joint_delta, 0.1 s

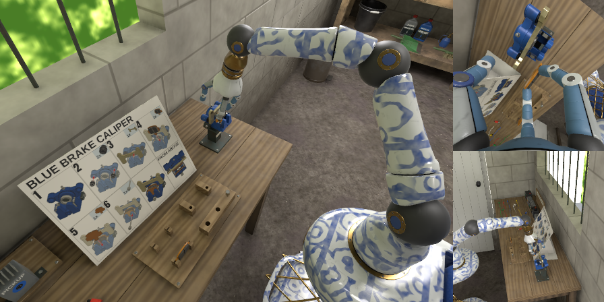R joints 47 48 61 75 -44 69 -167, 636 -123 218, 21 0 -98, -98 0 -21, 68, tips 0 -68 146, 27 12 148, -26 12 148. Torso joints 519. Base. Camera 299 450 786, 30 -58 -76, -85 -52 5

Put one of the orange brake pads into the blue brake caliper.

R497529487439493519454485t500500500i489497497m512498497 B500500500
